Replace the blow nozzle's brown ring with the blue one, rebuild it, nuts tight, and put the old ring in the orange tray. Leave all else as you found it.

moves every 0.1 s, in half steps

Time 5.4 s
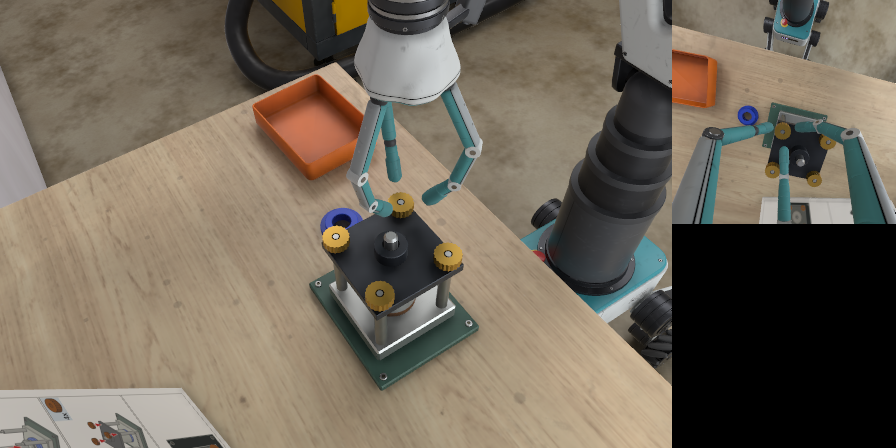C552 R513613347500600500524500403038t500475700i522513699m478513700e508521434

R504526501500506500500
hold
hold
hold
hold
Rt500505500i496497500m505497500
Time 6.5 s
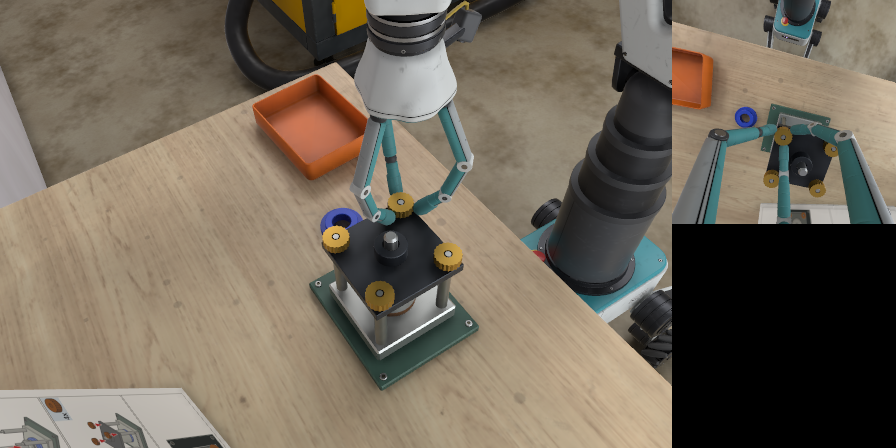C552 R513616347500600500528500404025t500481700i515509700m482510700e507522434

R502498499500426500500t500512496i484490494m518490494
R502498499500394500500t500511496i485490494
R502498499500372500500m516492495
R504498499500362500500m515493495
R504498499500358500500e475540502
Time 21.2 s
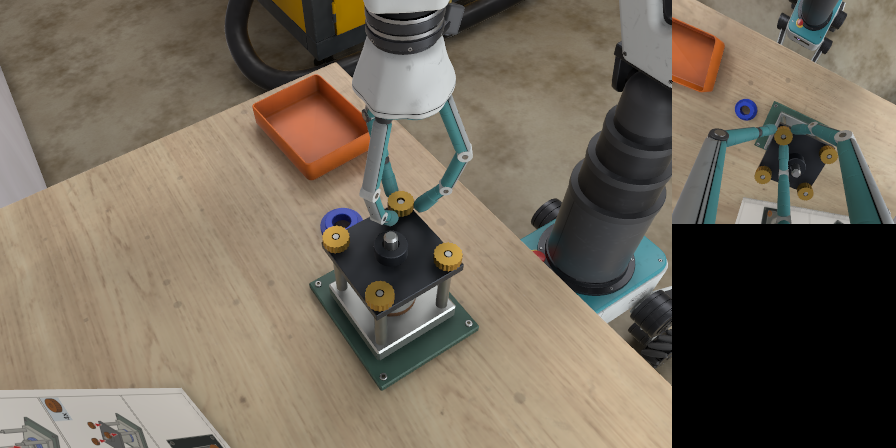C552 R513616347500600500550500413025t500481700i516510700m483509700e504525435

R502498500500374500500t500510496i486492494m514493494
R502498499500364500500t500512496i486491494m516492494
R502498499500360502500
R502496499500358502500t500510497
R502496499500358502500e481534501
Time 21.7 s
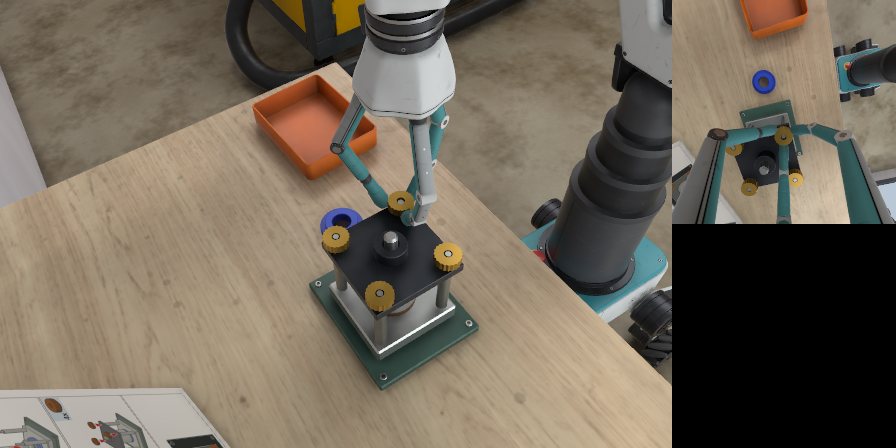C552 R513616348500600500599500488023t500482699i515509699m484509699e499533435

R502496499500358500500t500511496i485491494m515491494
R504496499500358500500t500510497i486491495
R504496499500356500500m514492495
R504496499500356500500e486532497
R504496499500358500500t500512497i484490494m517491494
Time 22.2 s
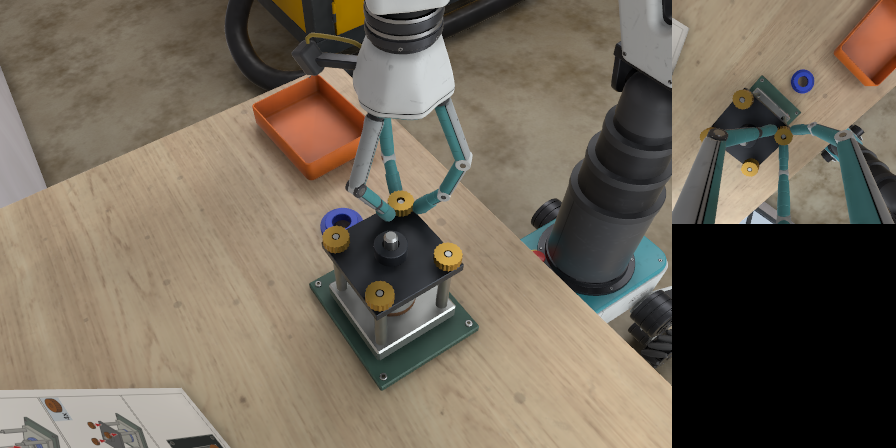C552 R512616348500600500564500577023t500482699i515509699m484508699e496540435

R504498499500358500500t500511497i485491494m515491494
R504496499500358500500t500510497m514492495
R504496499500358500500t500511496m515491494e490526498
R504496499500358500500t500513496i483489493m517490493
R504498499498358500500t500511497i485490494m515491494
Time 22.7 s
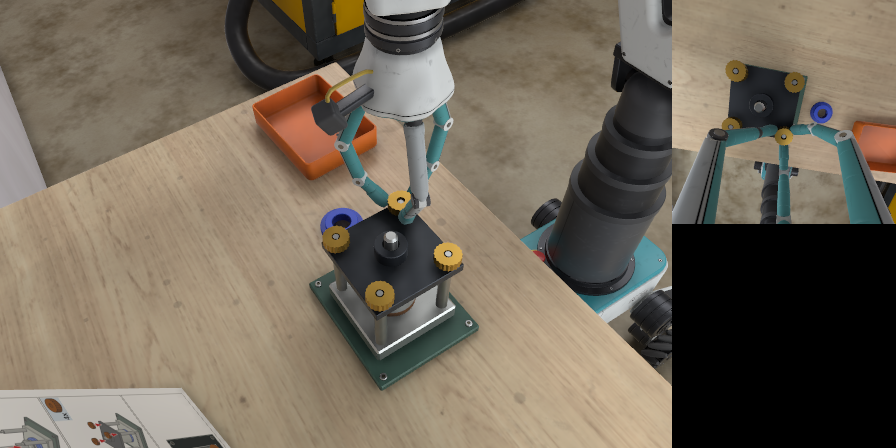C552 R512616348500600500470500595022t500482699i515509699m485509699e494545434

R504496499498356500500t500512496i482489493m517490493
R504498499500356500500t500514495i480488491m519489492e491526502
R504496499500358500500t500515495i479487491m520488491
R504496499500358500500t500512496i483489493m517490493
R504496499500358500500t500510497i485490494m515491494
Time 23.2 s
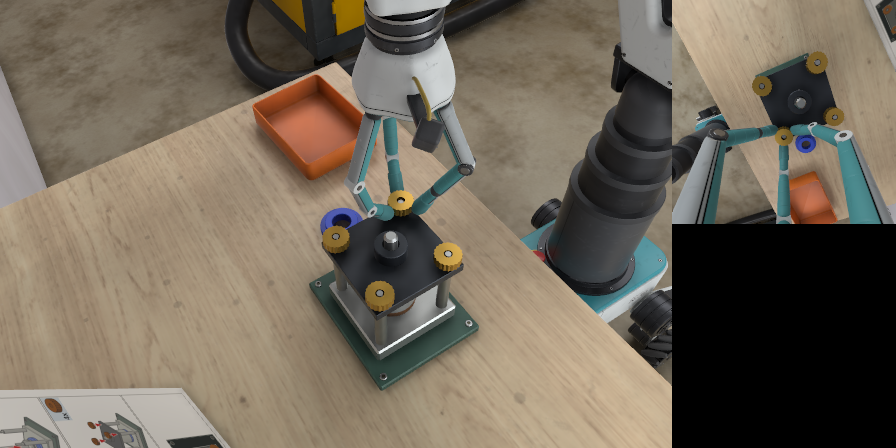C552 R512616347500600500404500526022t500483698i514509699m484509699e492550434

R504496501500358500500t500511497i483488493m518490493e494522499
R504496499500358500500t500509498i486490495m515492495
R504496501500358500500
R504496501500356500500t500510497
R504498501500356500500t500511496i484489493m517490493e496516499
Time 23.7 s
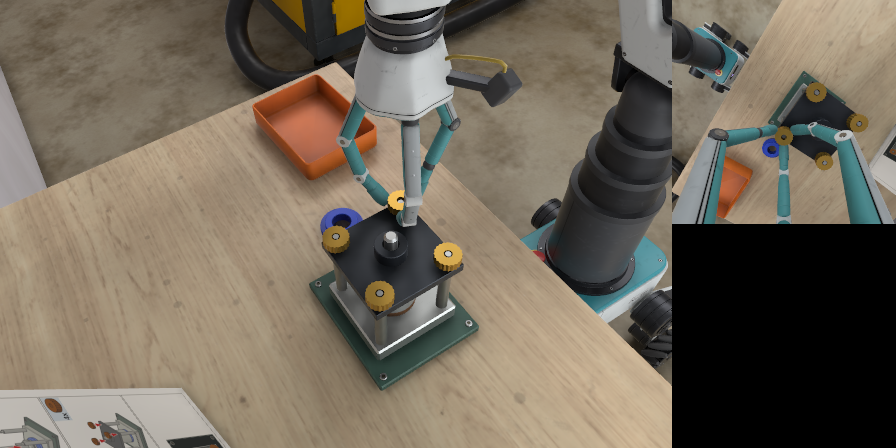C552 R512616347500600500426500433023t500482699i515509699m484509699e491554433

R504498499500364500500t500510497i486491494m515492494
R504498499500402500500
Rt500509497
R502496500500478500500
hold
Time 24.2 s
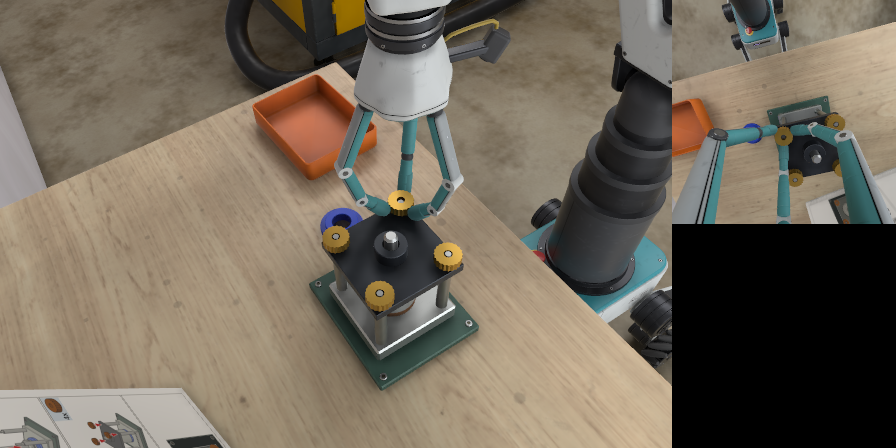C552 R513616347500600500479500402023t500482699i514509699m484509699e491556433

hold
hold
hold
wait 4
R504496501500506500500t500505499i493495498m508496498
R502496500500518500500t500499500i499500500m500500501
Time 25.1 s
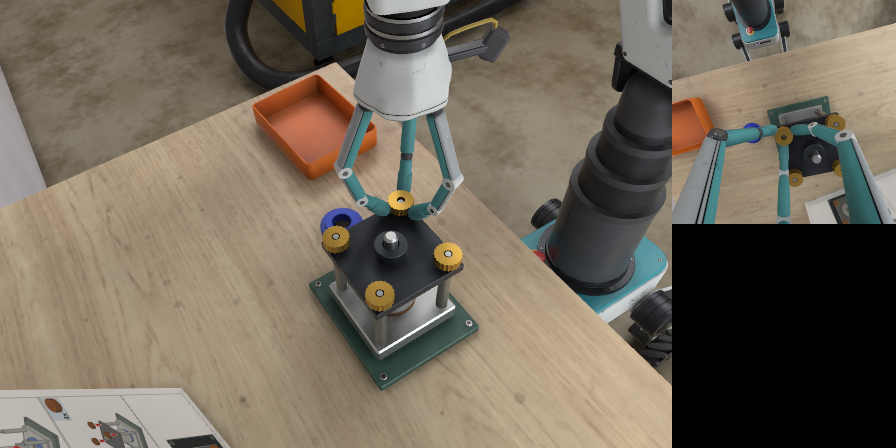C552 R512616347500600500478500403023t500482699i515509699m484509700e491556433

R502496500502558500500i501501500m499500500
R502496500502602500500t500498500i501501500m498500500
R504496499502634500500t500498500i501501499m498500499
R504498499500648502500t500497500i501501500m498501500e503482505
R502498499500654502500i502502500m498501500
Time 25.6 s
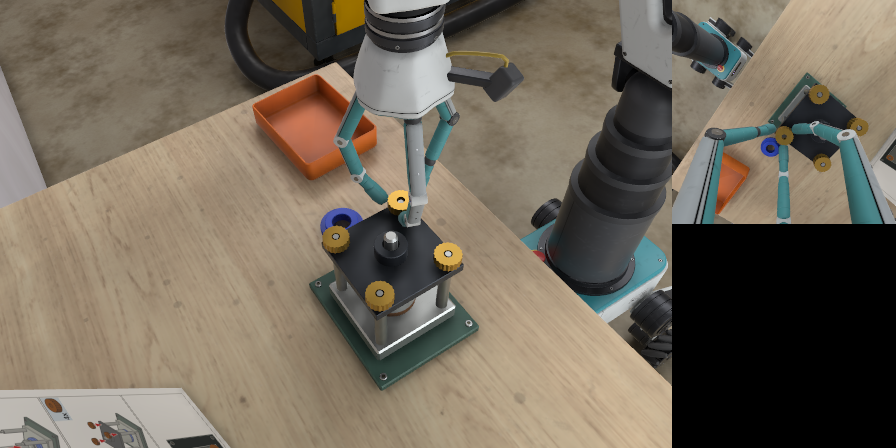C552 R512616348500600500417500445029t500478699i517511699m481510700e492554433

R502498500500656502500i503502500m497502500
R502498499500658500500t500498501i503501500e504478507
R504498501500658500500
R502498499500658500500
R504496499500656500500
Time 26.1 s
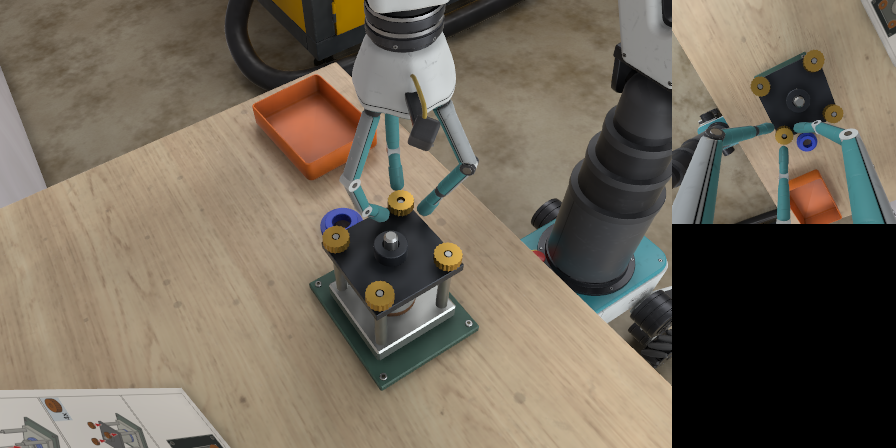C552 R512616348500600500413500550035t500476700i520512699m479512700e493549434

R502498500500656500500e506476508
R504498499500656500500
R502498500500658502500
R504500499500658500500
R502498499500658500500e512470501
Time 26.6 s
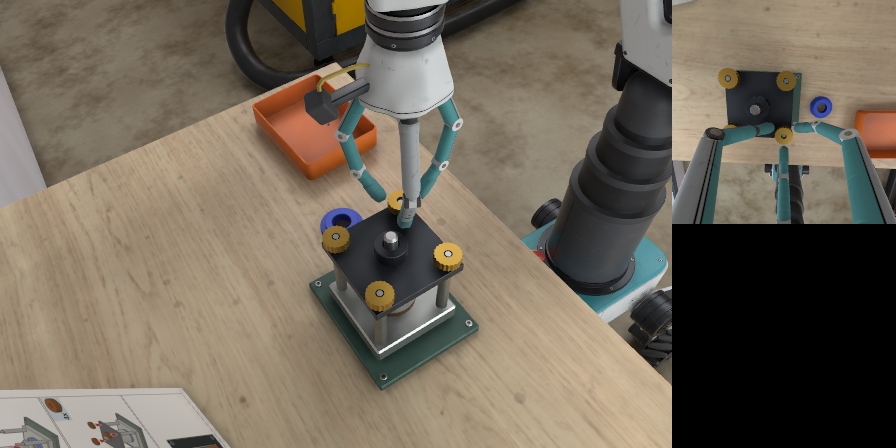C552 R512616348500600500505500600035t500476700i520512699m479512700e494544435

R502498499500656500500
R502496499500656500500
R504498499500656500500
R502498500502658500500
R504498501502658500500e516466502
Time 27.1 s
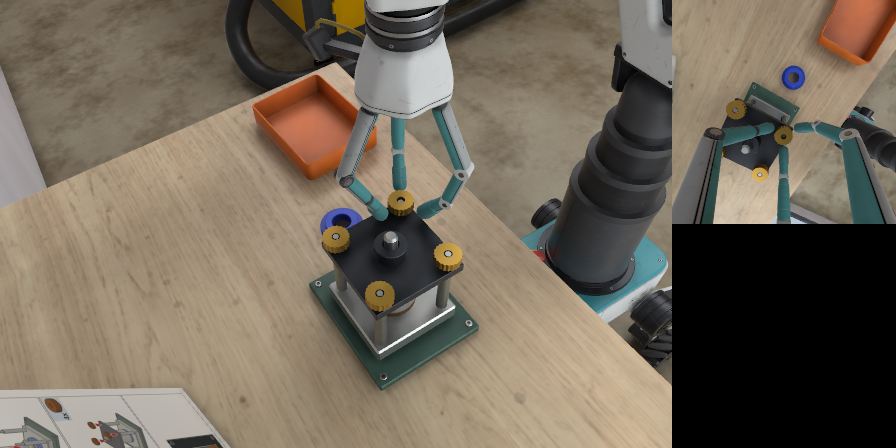C552 R512616348500600500591500541035t500476700i520512699m479512700e497538435

R502496499502658500500
R504498499500656500500
R502498499500656500500e521464499
R500498498500656502500
R502498500500658500500
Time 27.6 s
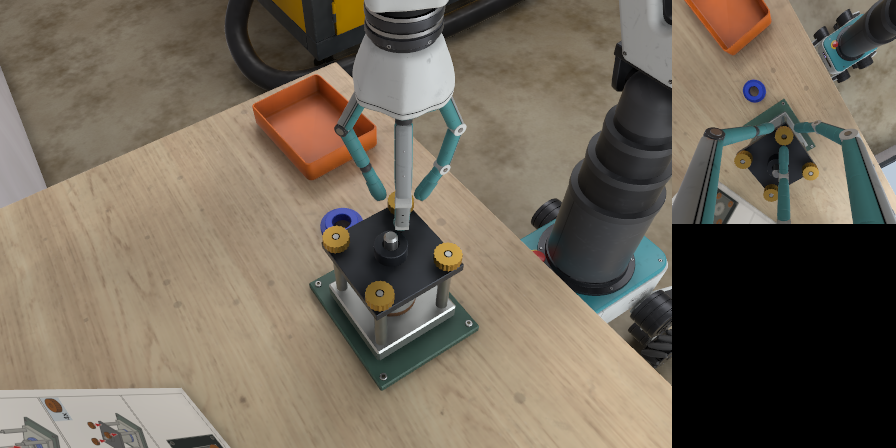C552 R512616347500600500578500437035t500476700i520512699m479512700e501529435

R504498501500650500500
R504498499500608500500
R502498499500560500500
hold
R502498500500508500500
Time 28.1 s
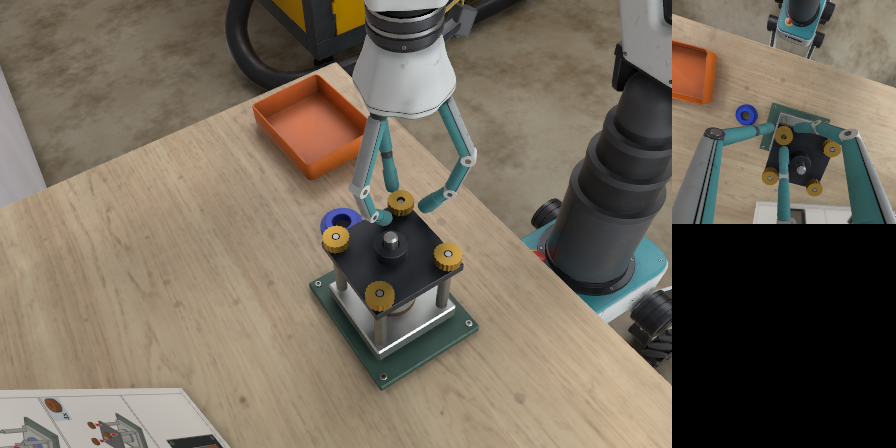C552 R512616347500600500531500405035t500476700i520512699m479512700e505524435

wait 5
R504500499
hold
hold
R502498499500496500500t500505500i496497500m505498500
R502498499500490500500
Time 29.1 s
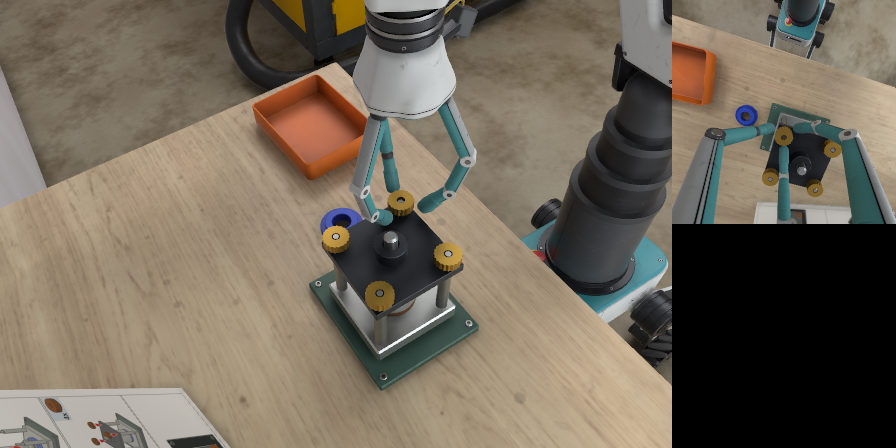C552 R512616348500600500531500405031t500479700i519511699m481511700e505525435

R502498499500478500500t500505500i496497500
R502498499500460500500t500505500i496498500m504497500
R502498499500426500500t500504499i495497499m505497499
R502498499500394500500t500510496i488493495m513493495e481528501
R502498499500372500500t500516494i482488492m521490492
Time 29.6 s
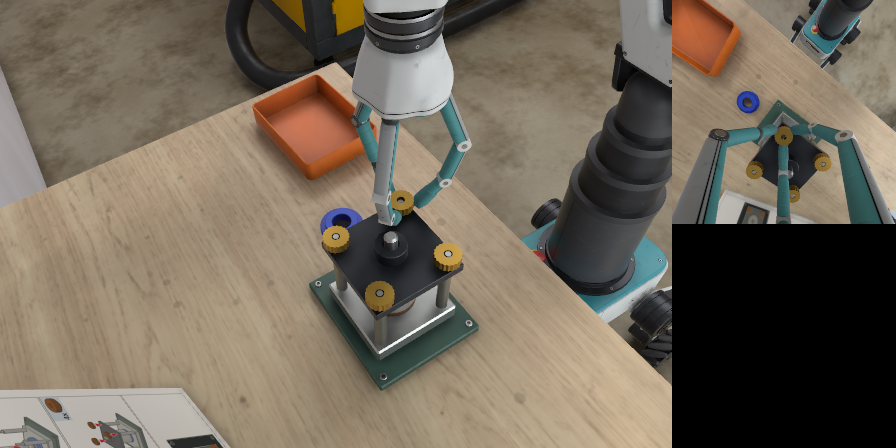C552 R512616348500600500569500428023t500482699i515510699m484508699e503528435

R504498499500362502500t500516494i481487492m521490492
R504496499500360502500
R504496499500358500500
R504496499500358500500m521491492
R504496499500358500500i482487492e484532500
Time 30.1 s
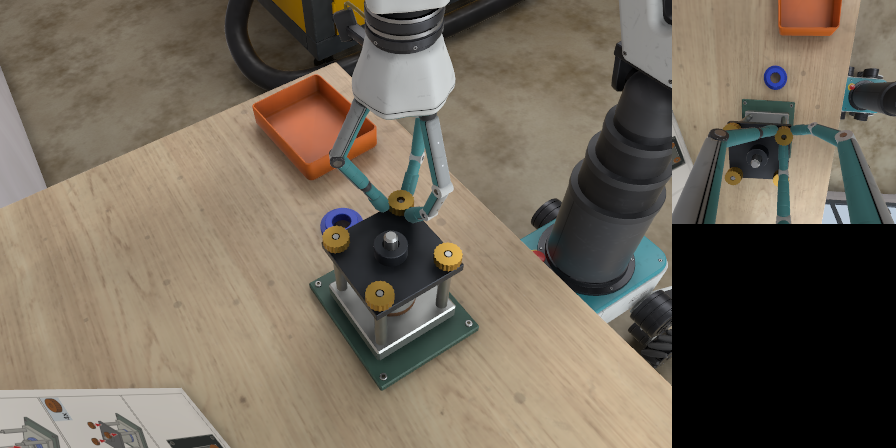C552 R512616348500600500598500518022t500483699i514509699m485508699e498535435

R504498499500358500500
R504498499500356500500
R504496499500356500500
R504496499500356500500
R504496499500358500500
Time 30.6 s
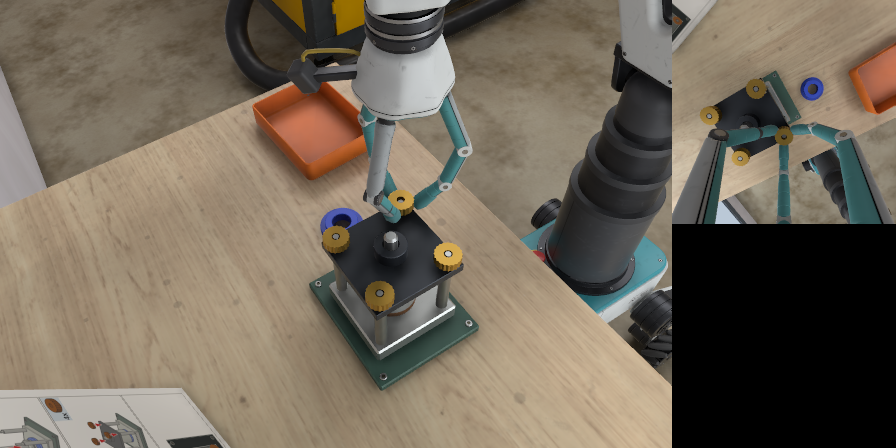C552 R512616347500600500538500593022t500483699i515509699m485508699e495541435

R504496499500358500500e489524501
R504498501500358500500
R504496501498356500500
R502498500500356500500
R502496499500358500500
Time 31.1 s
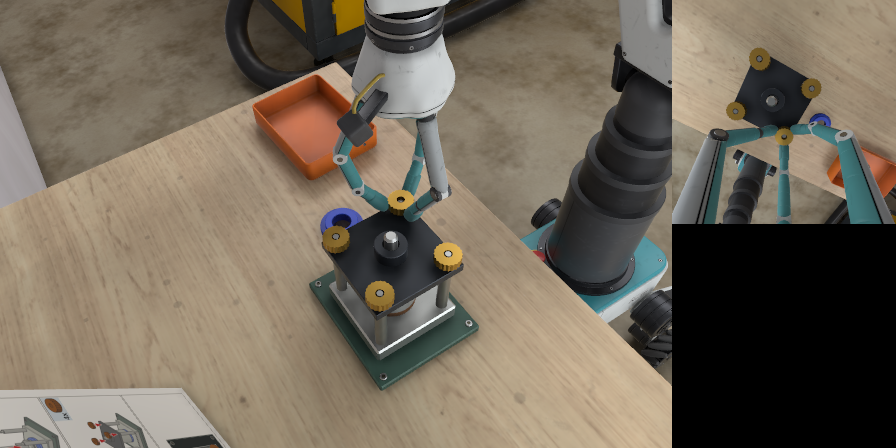C552 R512616347500600500442500582022t500483699i515509699m485509699e493546434

R502498499500358500500
R504496499500358500500e494520499
R502496499500356500500
R502496499500356500500
R502498499500358500500
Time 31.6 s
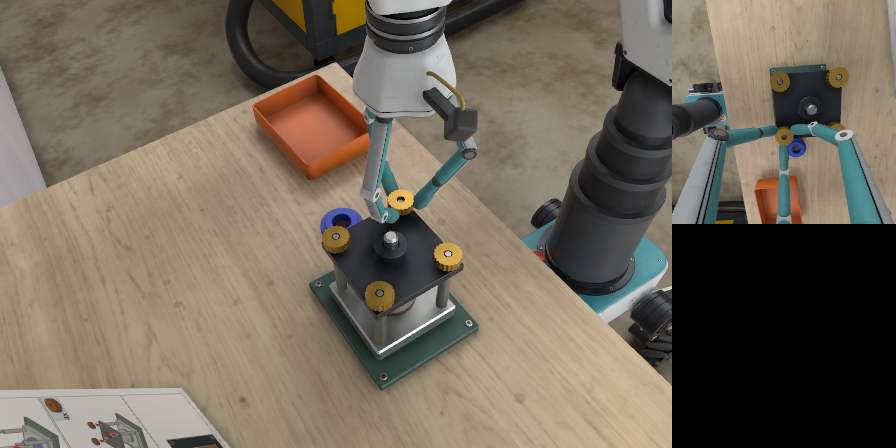C552 R512616347500600500400500496022t500483698i515509699m485509699e492551433

R502498499500358500500
R504496499500358500500
R504496499500356500500
R502496499500356500500e496514499
R502496499500364500500i482486492m521492492
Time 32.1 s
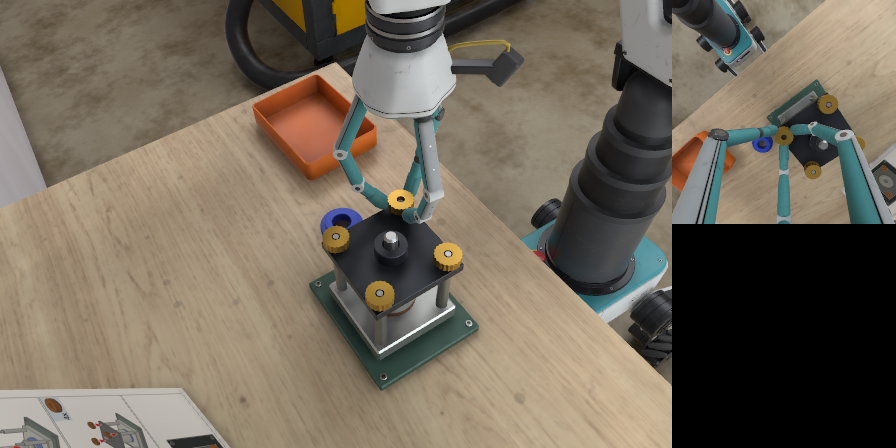C552 R512616347500600500450500414022t500483699i515509699m485509699e491555433

R504496499500402500500
R504496499500444500500
hold
hold
hold
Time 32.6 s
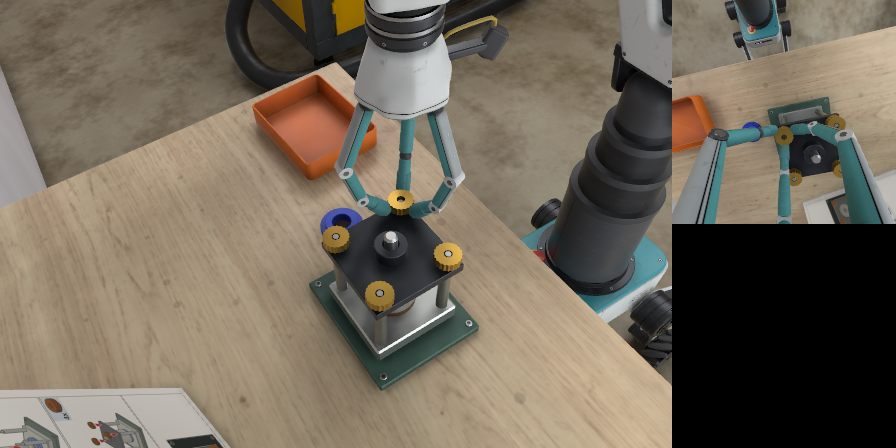C552 R512616348500600500481500402022t500483699i515508699m485509699e491556433

hold
R504498499500506500500t500507498i490493496m510495496
R504498499500518500500t500499500i500500501m501500500
R502498499500558500500i501500500m499501500
R502496499502602500500t500499500i502501500m499501500
R502498499502632500500t500499500m499500500
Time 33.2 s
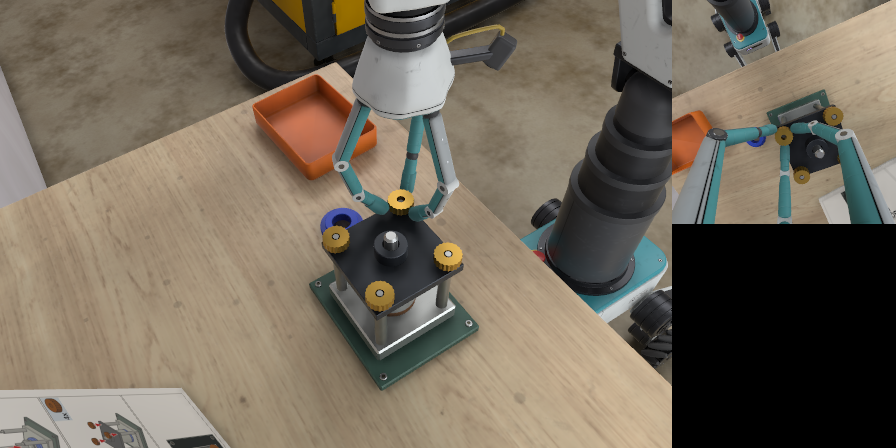C552 R512616347500600500456500410026t500481699i517508699m483511699e491556433

R502498499500646500500t500498500i502502500m498500500e503482505
R502498500500652500500t500497500m497501500
R502498500500654500500m498501500
R502498500500654500500i502501500m498501500
R502498500500654500500t500499500i502502500e504478509
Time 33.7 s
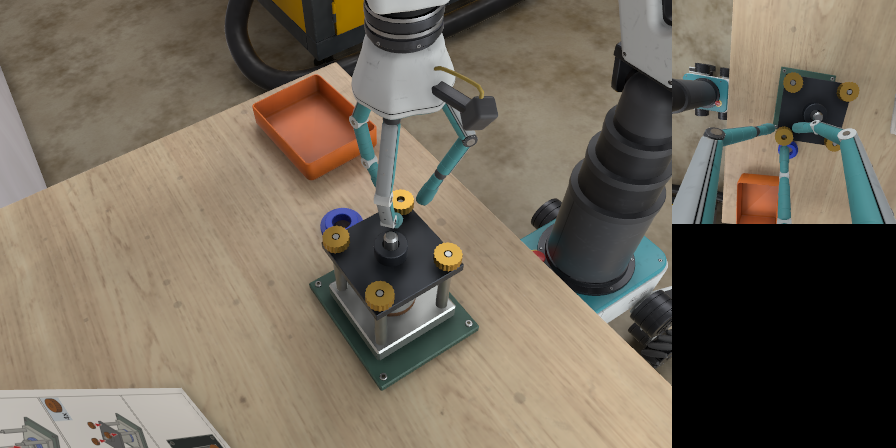C552 R512616347500600500400500493032t500478699i519510699m481512699e492552433

R504498501500654500500t500499500
R504498499500656500500t500498500m499500500
R504498499500656500500
R502498499500654500500
R502498500502654500500t500500501e509472504
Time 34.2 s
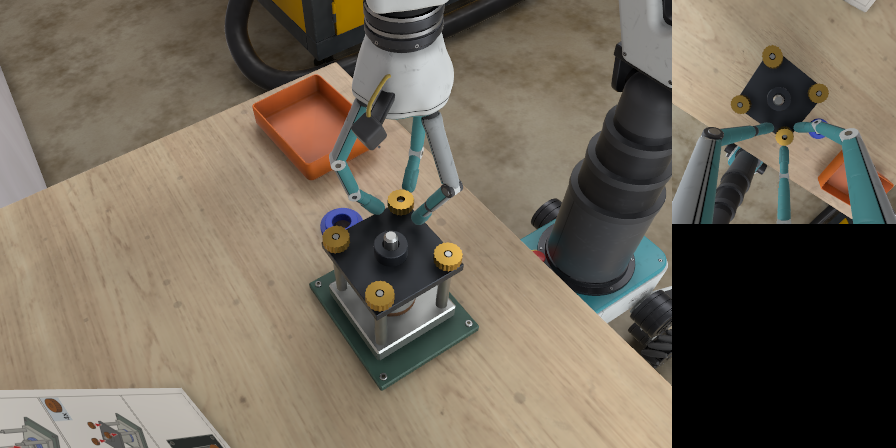C552 R513616347501600500447501585036t500475699i521512699m479512700e493547434

R502498500502654500500
R504498499502654500500
R502498499500654502500
R504496499500654502500
R504498501500654500500
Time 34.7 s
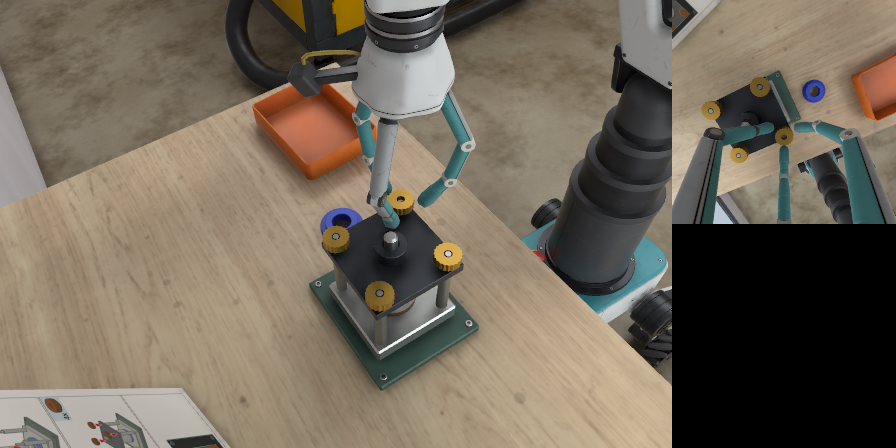C552 R512616347500600500550500587036t500476700i521512699m479512700e496541435

R502498499500654500500e514468501
R502498499500654500500
R502498499500654500500
R504498501500648500500
R502498500500608500500
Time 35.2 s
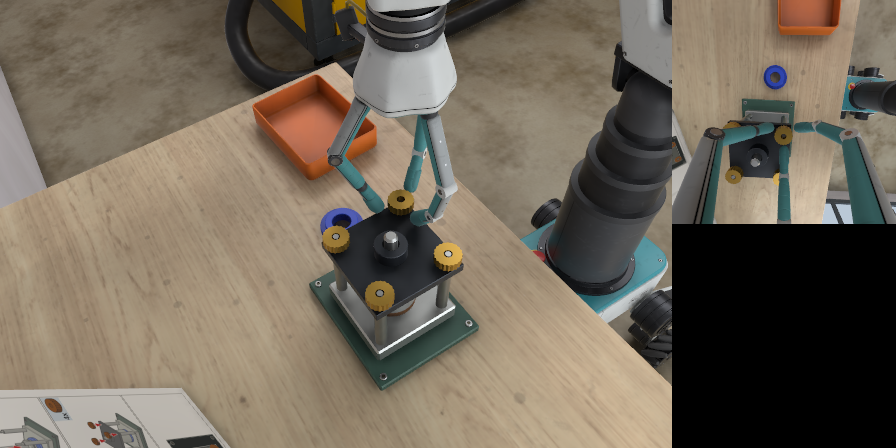C552 R512616347500600500600500497036t500476700i521512699m479512700e499534435

hold
hold
R502498499
hold
hold
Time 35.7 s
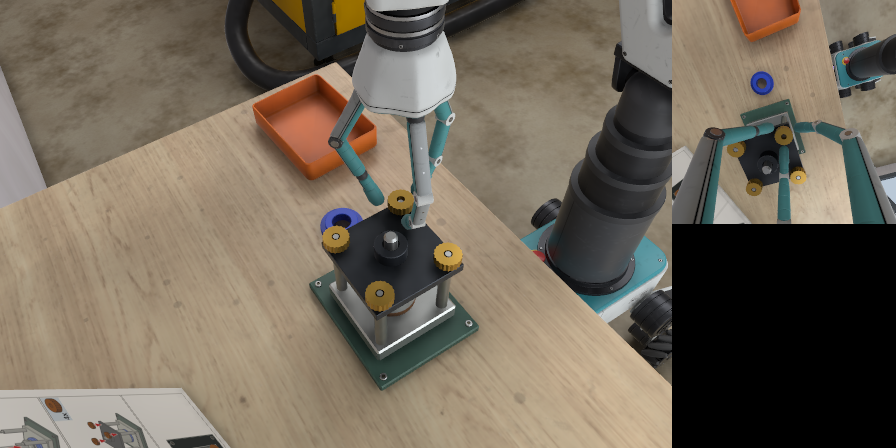C552 R512616347500600500596500471036t500476700i521512699m479512700e500532435

R502498499502496500500t500506500i496498500m504497500
R502498500502490500500
R502498499500478500500t500506500i496498500m504497500
R502498499500460500500t500505499i496498500m505498500
R504498499500426500500t500501499i496498500m504498500e492516500
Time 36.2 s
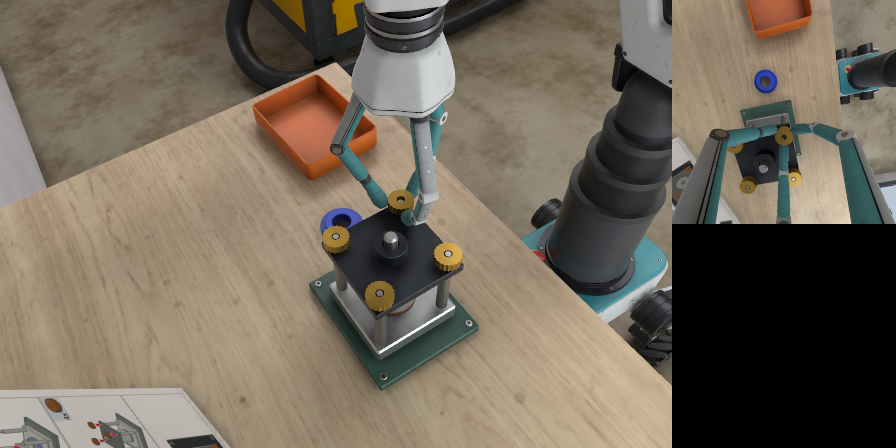C552 R512616347500600500599500486025t500482700i516510700m483509700e499533435

R504498499500392500500t500505499i496498499m505498499
R504498499500368500500t500511496i489492495m512494495
R502498500500358500500t500517495i484488493m518491493
R502498500500354500500t500513496i488490495m514493495
R504498501500352500500e485530502
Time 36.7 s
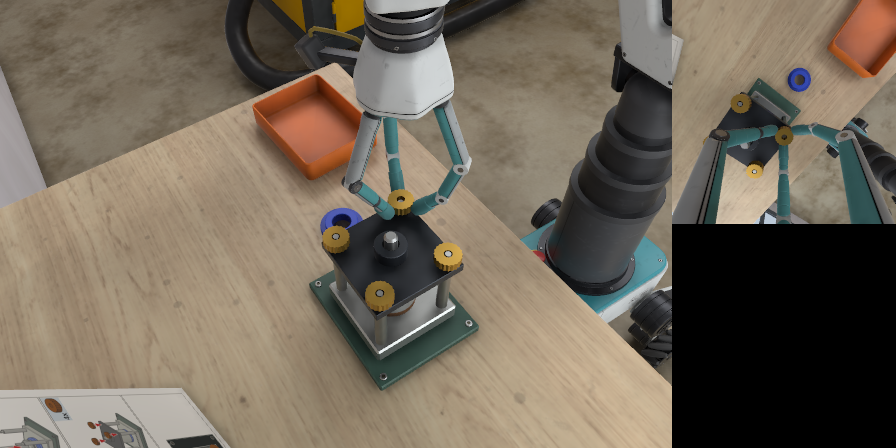C552 R512616347500600500571500571022t500483699i515510699m485508699e496539435

R504498501500352500500m514493494
R504498501500352500500
R504498501500352500500
R502498500500352500500
R502496499498352500500
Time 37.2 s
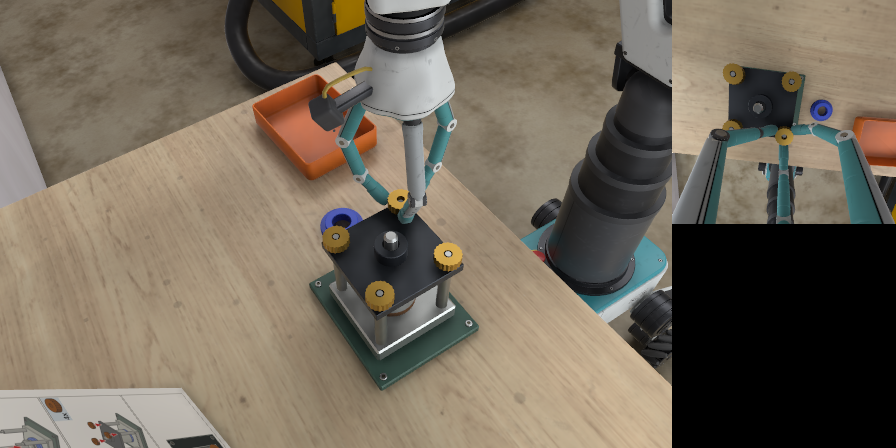C552 R512616347500600500475500597022t500483699i515510699m485508699e494545434

R502496499500352500500e492526500
R502498499500352500500
R502496499500352500500
R502496499500352500500i488489495m514493495
R502496499500352500500i487489494m515492495e494522500
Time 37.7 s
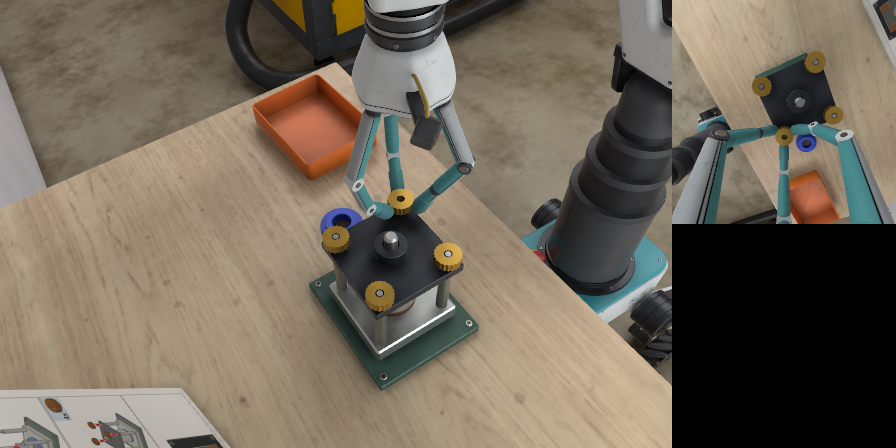C552 R512615348500600500404500528022t500483699i515509699m485509699e492550434

R502496499500352500500t500514496i485488494m517491494
R502496499500352500500t500516495i482487493m518489493
R502496499500352500500t500517494i481487492m519489492
R502496499500352500500
R504496499500352500500e496516499
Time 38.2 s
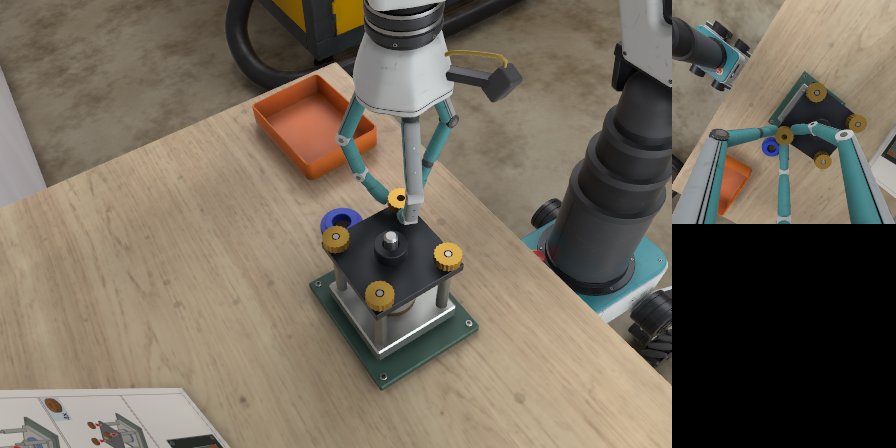C552 R512615347500600500427500432022t500483699i515509699m486509699e492554433

R504496499500360500500
R504496499500398500500
R502496499500442500500
hold
Rt500511497i487490495m512491496
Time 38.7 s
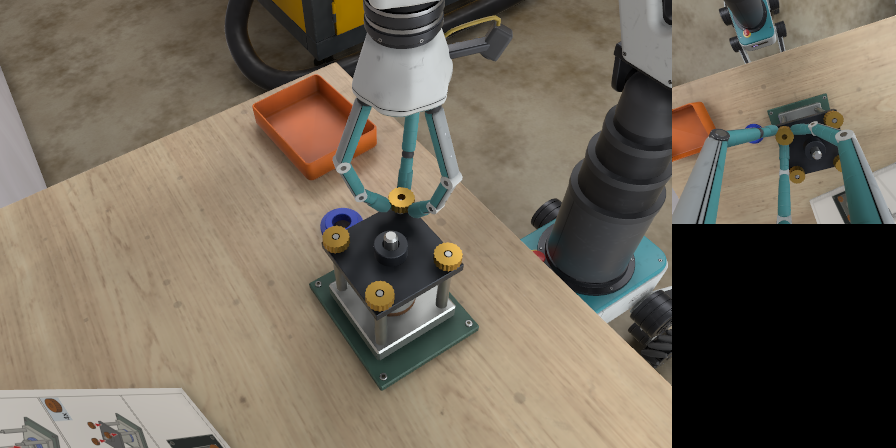C552 R512615347500600500474500403022t500483699i516509699m486509699e491556433

hold
hold
R504488499500504500500m513492495
R504476501500510500500
R508458502500532500500
